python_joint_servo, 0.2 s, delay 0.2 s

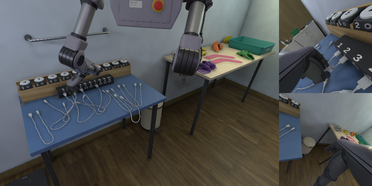R joints -52 -8 136 0 -47 -8, 190 -250 205, 0 0 -100, 100 0 0, 96, tips 15 -12 123, 26 105 124, 5 106 125, -16 106 122, -40 102 103. L joints -34 17 94 -12 -87 138, 97 476 65, -1 2 -100, 62 -78 -2, 11, tips 14 -34 124, 22 -60 125, 5 -59 125, -12 -42 57, -28 -40 52. Torso joints 641. Base. Camera -812 -65 695, 84 8 -54, 12 -99 4
right.servo_j([-0.908, -0.140, 2.371, -0.005, -0.817, -0.138])
right.gripper.move(0.096)
right.move_thumb(0.015, -0.012, 0.123)
right.move_index(0.026, 0.105, 0.124)
right.move_middle(0.005, 0.106, 0.125)
right.move_ring(-0.016, 0.106, 0.122)
right.move_little(-0.040, 0.102, 0.103)
left.servo_j([-0.588, 0.300, 1.635, -0.207, -1.512, 2.415])
left.gripper.move(0.011)
left.move_thumb(0.014, -0.034, 0.124)
left.move_index(0.022, -0.060, 0.125)
left.move_middle(0.005, -0.059, 0.125)
left.move_ring(-0.012, -0.042, 0.057)
left.move_little(-0.028, -0.040, 0.052)
torso.move(0.641)
base.move(0.000, 0.000, 0.000)

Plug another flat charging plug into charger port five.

right.servo_j([-0.907, -0.141, 2.371, -0.002, -0.818, -0.139])
left.servo_j([-0.350, 0.128, 1.494, -0.366, -1.623, 2.383])
left.gripper.move(0.000)
left.move_thumb(0.020, -0.070, 0.105)
left.move_index(0.020, -0.041, 0.117)
left.move_middle(0.005, -0.041, 0.116)
left.move_ring(-0.012, -0.043, 0.056)
left.move_little(-0.027, -0.040, 0.051)
base.move(0.000, 0.000, -0.001)
